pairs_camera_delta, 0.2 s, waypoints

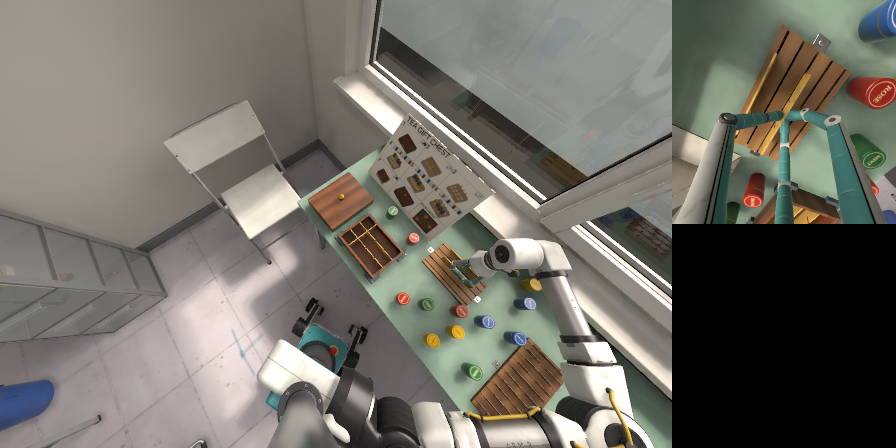R 462 182 845, 0 36 93, -79 57 -22, 0, tips 0 -7 198, 4 3 199, -4 4 198. Base. Camera 905, -1 -36 -93

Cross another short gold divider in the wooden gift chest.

position x=-35 y=-32 z=-49 rotation rx=+0.0 ry=-3.7 rz=-9.9 grip=+37 thumb thumb_x=+0 thumb_y=+24 thumb_z=-11 index index_x=-30 index_y=-19 index_z=-17 middle middle_x=+29 middle_y=-17 middle_z=-17 | base forward=+0 left=+0 turn_left=+0.0
